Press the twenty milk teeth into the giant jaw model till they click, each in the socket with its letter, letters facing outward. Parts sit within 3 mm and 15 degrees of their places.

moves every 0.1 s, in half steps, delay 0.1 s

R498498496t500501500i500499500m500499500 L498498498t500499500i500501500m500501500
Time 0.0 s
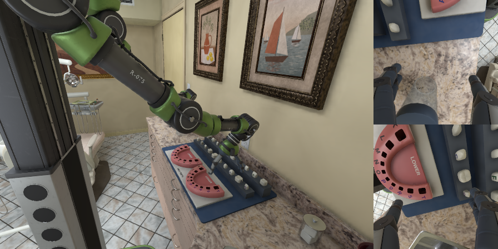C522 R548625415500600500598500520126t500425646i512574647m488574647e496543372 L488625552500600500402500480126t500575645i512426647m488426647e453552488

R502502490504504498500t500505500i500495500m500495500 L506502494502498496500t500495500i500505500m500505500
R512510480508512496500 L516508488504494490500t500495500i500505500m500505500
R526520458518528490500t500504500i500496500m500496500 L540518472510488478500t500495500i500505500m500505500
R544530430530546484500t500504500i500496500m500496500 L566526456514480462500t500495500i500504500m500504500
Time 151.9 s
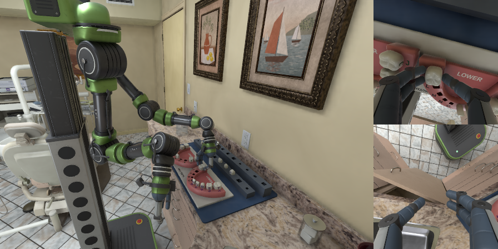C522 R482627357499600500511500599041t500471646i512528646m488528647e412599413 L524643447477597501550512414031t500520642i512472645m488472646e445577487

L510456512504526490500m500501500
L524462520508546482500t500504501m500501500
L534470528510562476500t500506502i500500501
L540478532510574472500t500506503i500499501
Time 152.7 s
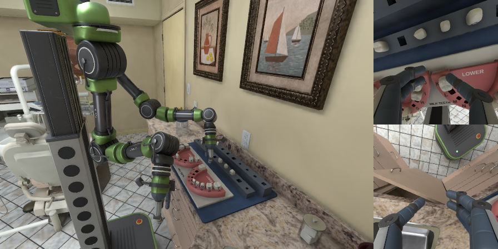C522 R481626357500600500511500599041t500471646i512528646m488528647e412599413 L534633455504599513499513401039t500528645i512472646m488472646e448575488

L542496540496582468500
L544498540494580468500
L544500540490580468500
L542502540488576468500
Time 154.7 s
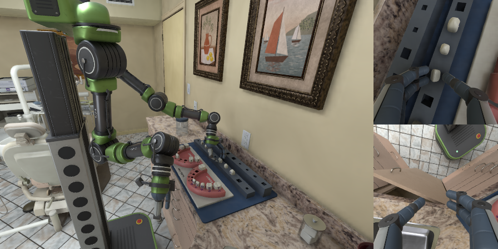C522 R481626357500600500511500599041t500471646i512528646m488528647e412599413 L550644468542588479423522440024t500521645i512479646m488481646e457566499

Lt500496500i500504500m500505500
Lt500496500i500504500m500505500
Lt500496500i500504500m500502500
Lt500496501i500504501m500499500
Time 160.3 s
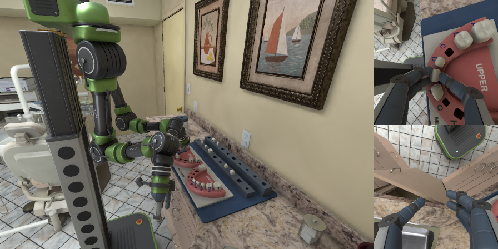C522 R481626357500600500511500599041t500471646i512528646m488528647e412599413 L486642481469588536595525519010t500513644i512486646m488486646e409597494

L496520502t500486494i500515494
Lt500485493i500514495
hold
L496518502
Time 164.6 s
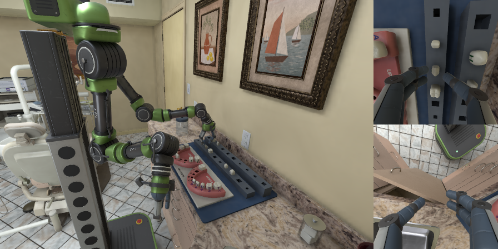C522 R481626357500600500511500599041t500471646i512528646m488528647e412599413 L535639509493600498595507532026t500521646i512479647m488477647e435586505

L496526500t500494500i500505500m500506500
Lt500494500i500505500m500505500
Lt500494500i500505500m500506500
Lt500500499i500501500m500506500
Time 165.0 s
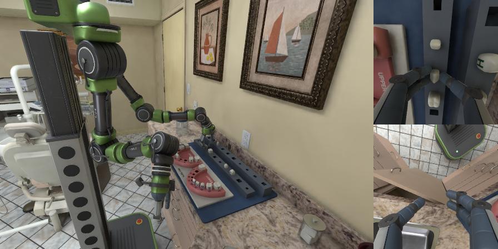C522 R481626357500600500511500599041t500471646i512528646m488528647e412599413 L535645509493600498594507533013t500515646i512484647m488484647e435586505

Lt500496498i500503499m500503499
L498500502t500490496i500507497m500506497
Lt500485494i500510496m500509496
L498498502t500488495i500508497m500508497
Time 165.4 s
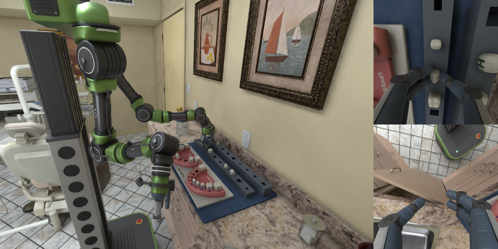C522 R481626357500600500511500599041t500471646i512528646m488528647e412599413 L535645509493600498594507533010t500513645i512486647m488486647e435586505

L498486500
L496470500
L494450496500496500500t500490496i500509497
L484438488500492500500
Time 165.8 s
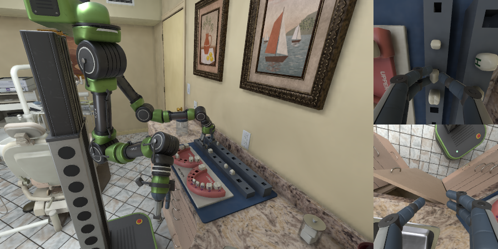C522 R481626357500600500511500599041t500471646i512528646m488528647e412599413 L535641509493600498594507534010t500513645i512486647m488486647e435586505

L462436468500482500500
L438442446500472500500
L418454428500462500500t500489495m500509496
L408464418500456500500t500487495i500511496m500510496
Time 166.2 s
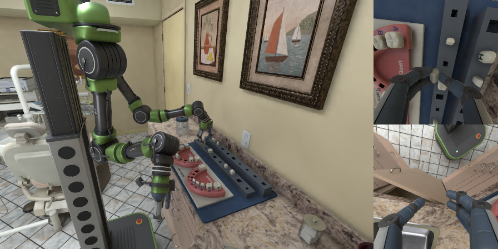C522 R481626357500600500511500599041t500471646i512528646m488528647e412599413 L527631501494600497588506546010t500513645i512486647m488486647e429590502

L404474414500454500500t500486494i500512495m500512495
L402480414498454502500
L404486414498454502500
L404492414500454502500
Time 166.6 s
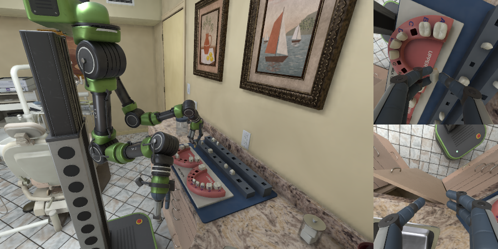C522 R481626357500600500511500599041t500471646i512528646m488528647e412599413 L511627487496600495573507568010t500512645i512486646m488486647e420594497

L406496418500454502500
L412500424500458502500
L430504440500466502500
L452506458500476500500
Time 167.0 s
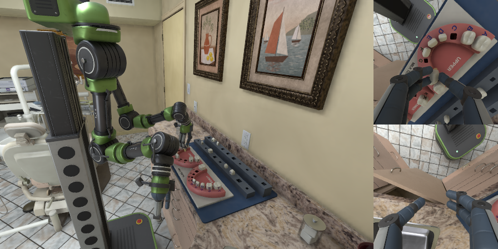C522 R481626357500600500511500599041t500471646i512528646m488528647e412599413 L497627474497600494554507584009t500512645i512486646m488486647e413596494

L472506478
L486502490
hold
L498498500500500502500
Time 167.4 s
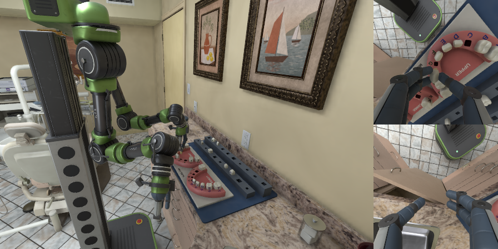C522 R481626357500600500511500599041t500471646i512528646m488528647e412599413 L494628471497600494550506587009t500512645i512486646m488486647e411596494

L498498500
hold
hold
L496512502498502500500
L496524502498504498500
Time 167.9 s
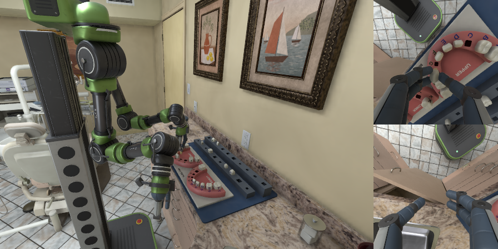C522 R481626357500600500511500599041t500471646i512528646m488528647e412599413 L494628471496600494549507587009t500512645i512486646m488486647e412596493

L496540502498506498500
L498548500498508498500
L498548500
L498542502
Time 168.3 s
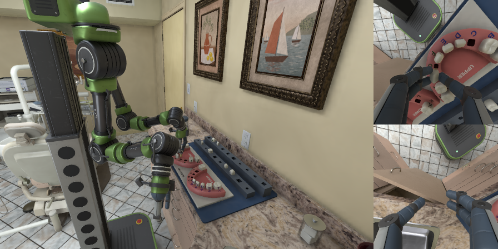C522 R481626357500600500511500599041t500471646i512528646m488528647e412599413 L494635470497600493553508585009t500512645i512486646m488486647e409597495

L498536502
L498532502
L498530500
L498526500
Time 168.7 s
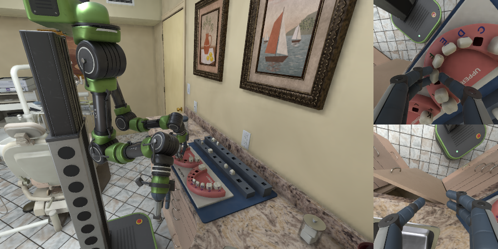C522 R481626357500600500511500599041t500471646i512528646m488528647e412599413 L494641471497600493553508584009t500512645i512486646m488486647e408597495

L496524500
L496524500
hold
hold
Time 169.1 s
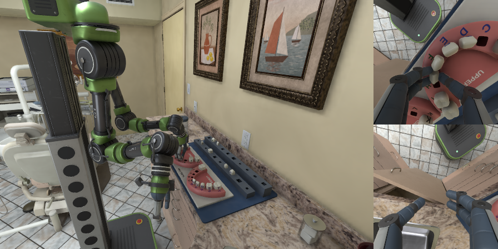C522 R481626357500600500511500599041t500471646i512528646m488528647e412599413 L494643471498600493553507584009t500512644i512486646m488486646e408597495

hold
L496528502t500483492i500513495m500513495
L496534502t500477488i500519493m500519492
Lt500476488m500520492
L496532500t500477488i500520492
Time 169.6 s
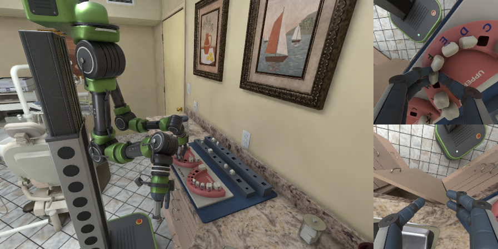C522 R481626357500600500511500599041t500471646i512528646m488528647e412599413 L494644471498600493553507584008t500510643i512485645m488485646e408597495

hold
hold
L496518500t500483492i500515495m500516495
L496506500t500494498i500506499m500506499
L496502500t500501500i500499500m500499500
